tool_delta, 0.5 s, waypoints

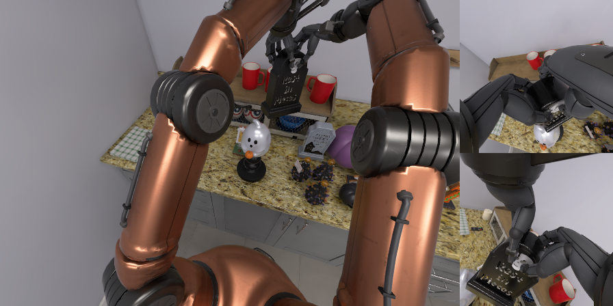R 194 233 554, -32 94 14, -26 -23 94, 44, tips 12 11 104, 17 68 105, 3 68 106, -11 69 102. L 165 241 548, 44 90 -3, 34 -20 -92, 44, tips 12 -10 104, 17 -66 105, 3 -67 106, -11 -68 102. Camera 1667, 0 77 63, 100 0 0

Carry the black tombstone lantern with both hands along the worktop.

R609540522499500500485t501518497i500491499m501492497r501496500 L415456432500500501485t504481497i500505499m500508498r500503500
